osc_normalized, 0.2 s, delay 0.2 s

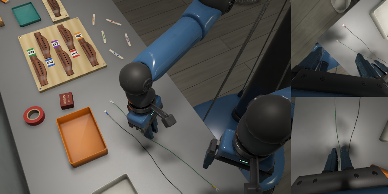R 530 -175 859, -4 19 -98, 99 13 -1, 14. L 535 55 976, 1 -1 -100, 33 -94 1, 94. Base. Camera 813 39 1557, -43 -36 -83, -64 76 1

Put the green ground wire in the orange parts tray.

[-0.003, 0.000, -0.007, 0.006, 0.007, 0.006, 0.71, 0.000, 0.000, 0.000, 0.000, 0.000, 0.000, -1.00, 0.000, 0.000, 0.000]
